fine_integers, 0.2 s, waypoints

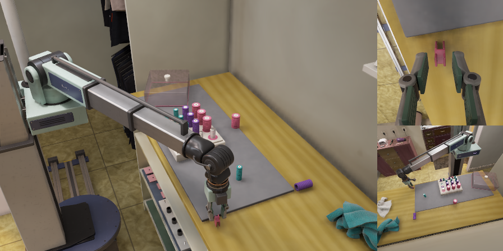R 445 -788 910, 0 0 -100, 99 -14 0, 30. Base. Camera 71 -1564 1854, 29 77 -57, 93 -37 -3
44546,-78841,90971,-23694,-20597,-33,2971,0,0,0

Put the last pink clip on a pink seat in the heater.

44550,-78846,89383,-23733,-20567,-28,2971,-1,-14,0
